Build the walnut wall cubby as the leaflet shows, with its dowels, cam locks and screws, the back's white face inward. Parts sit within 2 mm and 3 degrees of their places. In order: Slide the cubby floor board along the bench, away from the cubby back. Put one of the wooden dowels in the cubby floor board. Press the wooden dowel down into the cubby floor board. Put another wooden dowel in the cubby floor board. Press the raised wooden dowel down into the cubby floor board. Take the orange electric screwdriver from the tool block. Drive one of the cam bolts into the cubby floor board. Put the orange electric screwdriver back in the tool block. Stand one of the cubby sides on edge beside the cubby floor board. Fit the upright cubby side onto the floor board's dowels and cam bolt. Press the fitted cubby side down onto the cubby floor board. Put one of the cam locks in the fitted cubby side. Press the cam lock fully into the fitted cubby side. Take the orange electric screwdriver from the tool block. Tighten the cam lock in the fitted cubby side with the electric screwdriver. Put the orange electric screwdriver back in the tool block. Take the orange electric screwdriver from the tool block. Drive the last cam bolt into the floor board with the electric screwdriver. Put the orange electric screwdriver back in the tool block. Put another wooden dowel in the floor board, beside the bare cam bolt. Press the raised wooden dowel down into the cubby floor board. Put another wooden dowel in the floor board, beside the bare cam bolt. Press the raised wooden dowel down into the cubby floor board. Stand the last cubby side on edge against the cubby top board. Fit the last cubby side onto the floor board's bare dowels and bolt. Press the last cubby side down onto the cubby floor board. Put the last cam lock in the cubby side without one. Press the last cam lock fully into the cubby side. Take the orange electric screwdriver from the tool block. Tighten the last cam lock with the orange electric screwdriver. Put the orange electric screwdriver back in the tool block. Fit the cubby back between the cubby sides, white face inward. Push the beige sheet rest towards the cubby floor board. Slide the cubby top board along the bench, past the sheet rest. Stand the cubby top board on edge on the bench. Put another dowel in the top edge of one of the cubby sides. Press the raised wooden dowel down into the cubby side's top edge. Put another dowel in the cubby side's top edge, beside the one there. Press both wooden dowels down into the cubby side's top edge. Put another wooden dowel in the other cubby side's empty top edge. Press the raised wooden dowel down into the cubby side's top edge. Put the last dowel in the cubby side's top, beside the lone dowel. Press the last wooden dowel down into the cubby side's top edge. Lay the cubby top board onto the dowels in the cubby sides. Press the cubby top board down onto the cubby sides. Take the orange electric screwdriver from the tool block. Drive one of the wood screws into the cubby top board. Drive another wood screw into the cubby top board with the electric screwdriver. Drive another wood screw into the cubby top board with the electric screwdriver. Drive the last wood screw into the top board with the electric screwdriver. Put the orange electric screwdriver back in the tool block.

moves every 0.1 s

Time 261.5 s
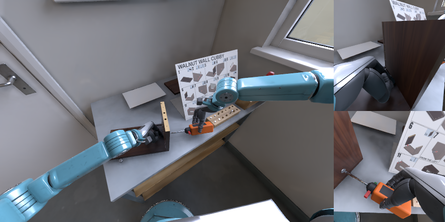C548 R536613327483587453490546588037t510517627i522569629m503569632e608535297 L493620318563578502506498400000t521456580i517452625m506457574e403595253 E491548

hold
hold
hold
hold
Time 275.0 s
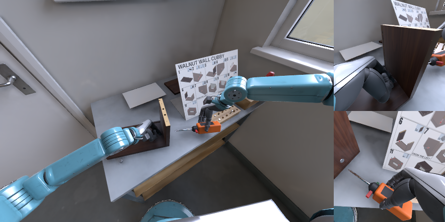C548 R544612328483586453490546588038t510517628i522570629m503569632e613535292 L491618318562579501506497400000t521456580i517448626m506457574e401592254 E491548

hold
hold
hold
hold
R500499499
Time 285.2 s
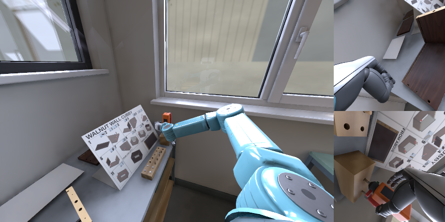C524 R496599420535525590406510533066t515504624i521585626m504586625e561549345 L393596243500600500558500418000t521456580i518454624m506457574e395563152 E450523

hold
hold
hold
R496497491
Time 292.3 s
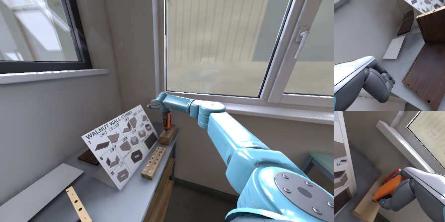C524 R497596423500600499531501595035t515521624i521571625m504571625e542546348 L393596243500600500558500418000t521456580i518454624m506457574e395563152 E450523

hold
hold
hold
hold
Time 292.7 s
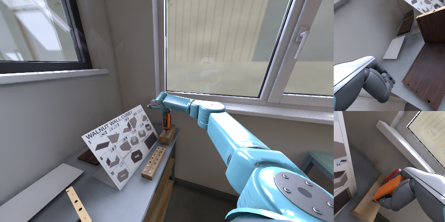C524 R497596423500600499531501595035t516521624i521571625m505571625e542546348 L393596243500600500558500418000t521456580i518454624m506457574e395563152 E450523

Rt497515500i500488501m500486501
Rt497516500m499486501
hold
Rm500487498
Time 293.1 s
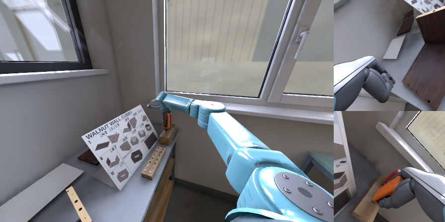C524 R497595424500600500531500595037t514518627i521570628m503570629e542546348 L393596243500600500558500418000t521456580i518454624m506457574e395563152 E450523

Ri500489499m501486498
Rt500518499
Rt500517499m500486498
hold
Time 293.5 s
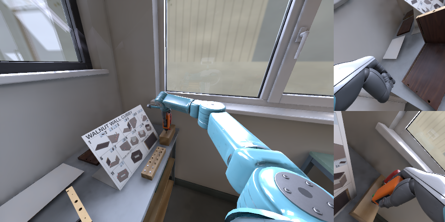C524 R497594424500600501531499595037t514519628i522571629m503570631e542546348 L393596243500600500558500418000t521456580i518454624m506457574e395563152 E450523

hold
R500497499
R500488499
R499478500
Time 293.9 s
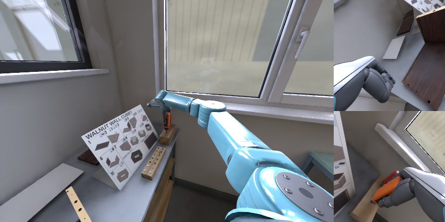C524 R498593424501600500531500595037t515518628i522571629m503570631e542545348 L393596242500600500558500418000t521456580i518454624m506457574e395563151 E450523

R499470499
R499468499
R499469498
R499473498
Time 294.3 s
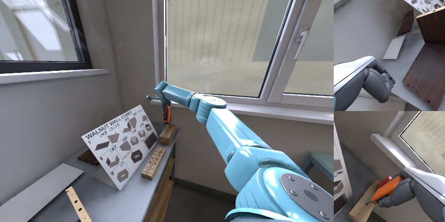C524 R498580424500600500531500595037t515518628i522570629m503570632e541541347 L393596242500600500558500418000t521456580i518454624m506457574e395563151 E450523

R499479498
R500489498
hold
R501499500
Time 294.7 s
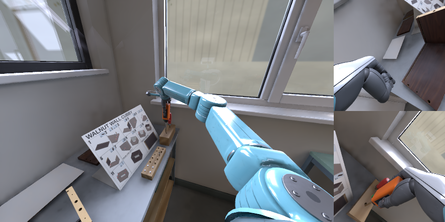C524 R497576423500600499531501595037t515517628i522569629m503569631e540539347 L393596242500600500558500418000t521456580i518454624m506457574e395563152 E450523

hold
R500498500
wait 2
R500498500
E502501
E518511
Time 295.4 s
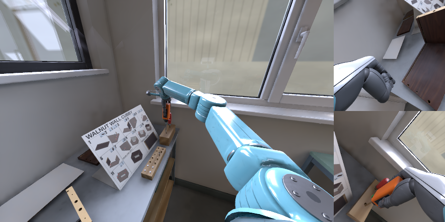C524 R498576424500600499531501595037t515517628i522569629m503569631e540539347 L393596243500600500558500418000t521456580i518454624m506457574e395563152 E450523

E548528
E582547
E607561
E614565
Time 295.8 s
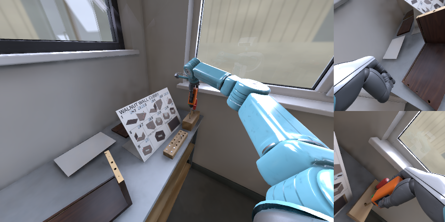C533 R553572417500600499557501582037t515517628i522569629m503569631e572536332 L402592273500600500533500405000t521456580i518454624m506457574e378560185 E466533

E602558
E572541
hold
hold
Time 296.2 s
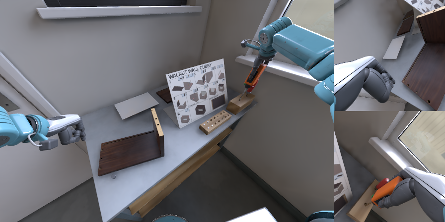C545 R617568388499600499582501557037t515517628i522569629m503569631e604531302 L424588307500600500497500400000t521456580i518454624m506457574e371555233 E487545

hold
hold
hold
hold
R498498499
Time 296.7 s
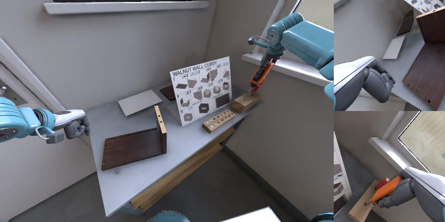C545 R619568386499600499583501555037t515517628i522569629m503569631e605531300 L425588309500600500495500400000t521456580i518454624m506457574e371555236 E488545

R493494494500498500500
R487488489501495500500
R478484481501492500500e519496482
R469483474501489499500e521495479
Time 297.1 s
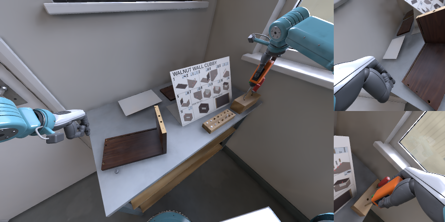C545 R614564382500600500579500561037t515517628i522569629m502569632e610530296 L425588309500600500495500400000t521456580i518454624m506457574e371555236 E488545

R463486470501487499500e521497478
R460491468501486499500
R459498467500486499500
R459500467500486499500
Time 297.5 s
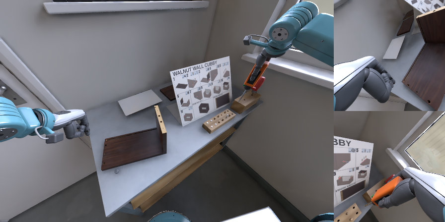C545 R598560368502600503566497575037t515517628i522569629m502569632e618530287 L425588308500600500495500400000t521456580i518454624m506457574e371555236 E488545

R462506468500487499500
R466512472500489499500
R477518482500492500500
R488519491500495501500
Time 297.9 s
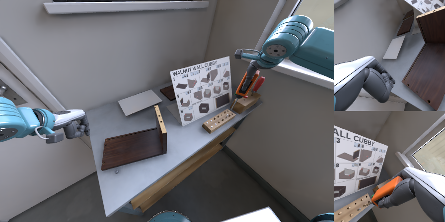C545 R584566357503600505552494585037t515517628i522569629m502569632e622533283 L425588309500600500495500400000t521456580i518454624m506457574e371555236 E488545

R495516497
R498509499
R500504500
hold
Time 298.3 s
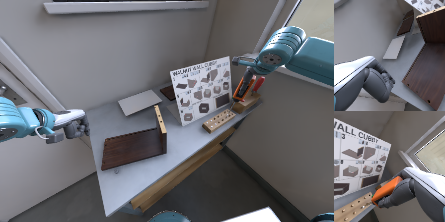C545 R584570357503600505552495586037t515517628i522569629m502569632e622534283 L425588309500600500495500400000t521456580i518454624m506457574e371555236 E488545

hold
hold
hold
R499503499500500499500
R499506499
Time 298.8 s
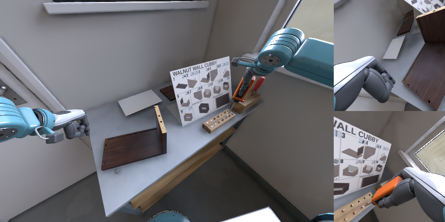C545 R584571356503600504552495586037t515517628i522569629m502569632e622534283 L425588309500600500495500400000t521456580i518454624m506457574e371555236 E488545

R499506499500500499500
R499504500
R499502500
R500502500
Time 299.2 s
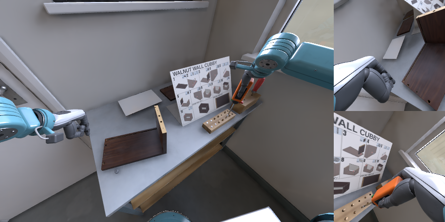C545 R583573356504600505552494585037t514517628i522569629m502569632e622535283 L425588309500600500495500400000t521456580i518454624m506457574e371555236 E488545

R500503500
R500503500
hold
hold
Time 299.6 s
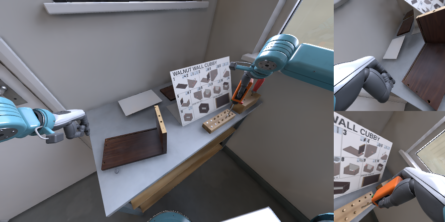C545 R583573357504600505552494585037t514517628i522569629m502569631e622535283 L425588309500600500495500400000t521456580i518454624m506457574e371555236 E488545

hold
hold
R500500500
R500499500
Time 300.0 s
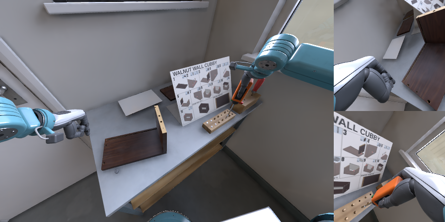C545 R583573357504600504552494586037t514517628i522569629m502569632e622535283 L425588309500600500495500400000t521456580i518454624m506457574e371555236 E488545

R500497500
R500494500
R500489500e499492500
R500484500e499491500
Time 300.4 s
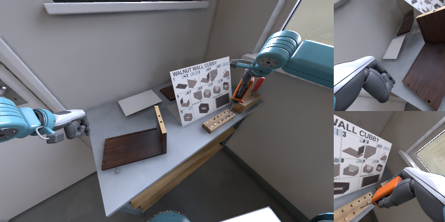C545 R583571357504600504552494586037t514517628i522569629m502569632e622535283 L425588309500600500495500400000t521456580i518454624m506457574e371556236 E488545

R500481499
R500482500
R500488500
R500494500
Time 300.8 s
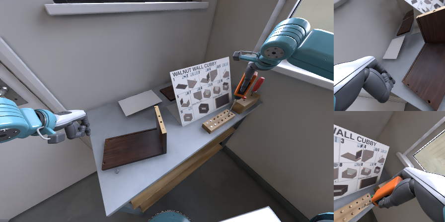C545 R583566357504600504552494585037t514517628i522569629m502569632e622533284 L425589309500600500495500400000t521456580i518454624m506457574e371555236 E488545

hold
hold
hold
R493491497500497500500
R485482495500493500500
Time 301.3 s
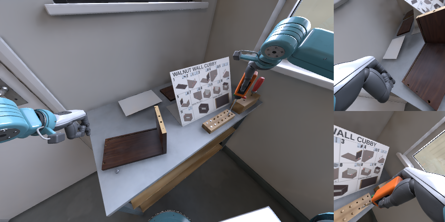C545 R583565357504600504551494586037t514517628i522569629m502569632e621532284 L425589309500600500495500400000t521456580i518454624m506457574e371555236 E488545

R475472492500489500500
R469465490500486500500
R465459489500484500500
R464458489499483500500
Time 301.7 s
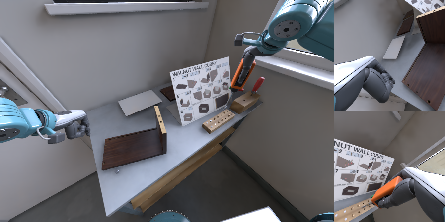C545 R570551353503600505533494594037t514517628i522569629m502569632e618528287 L425589309500600500495500400000t521456580i518454624m506457574e371555236 E488545

R463458489499482500500e485479511
R462460488500482500500e483478511
R461464488500482500500e483479510
R459470487500481500500
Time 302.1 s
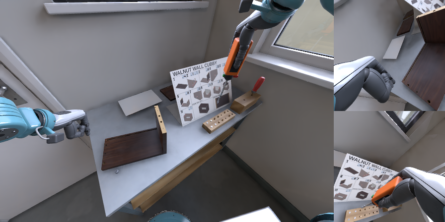C545 R554534347502600505507495600037t514517628i522569629m502569632e612519291 L425588309500600500495500400000t521456580i518454624m506457574e371555236 E488545

R459478487500481501500
R458485487500481501500
R458492488500480500500
R458496487500480500500
